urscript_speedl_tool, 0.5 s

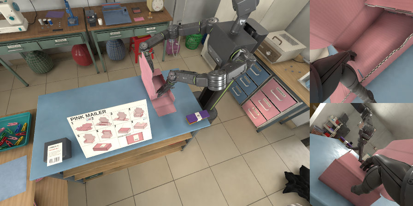R 20 880 879, 16 88 -45, 31 -48 -82, 54, tips 12 6 104, 17 73 105, 3 73 105, -10 73 102, -24 75 92. L 141 928 699, 30 95 9, 91 -32 27, 81, tips 16 32 88, 17 -111 89, 3 -111 91, -10 -111 88, -26 -105 69. Base. Camera 1777, 5 84 54, 100 -6 0

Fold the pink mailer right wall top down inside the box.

speedl(in_tool([0.001, 0.006, 0.017, 0.18, 0.01, -0.03]), a=5) # right
rq_move(83) # right
set_thumb([0.000, 0.000, 0.000]) # right
set_index([0.002, 0.000, 0.000]) # right
set_middle([0.000, 0.000, 0.000]) # right
set_ring([0.000, 0.000, 0.000]) # right
set_little([0.000, 0.000, 0.000]) # right
speedl(in_tool([0.000, 0.000, 0.000, 0.00, 0.00, 0.00]), a=5) # left
rq_move(0) # left
set_thumb([-0.004, -0.001, 0.002]) # left
set_index([0.000, 0.000, 0.000]) # left
set_middle([0.000, 0.000, 0.000]) # left
set_ring([0.000, 0.000, 0.000]) # left
set_little([0.000, 0.000, 0.000]) # left
set_base([0.000, 0.000, 0.000])
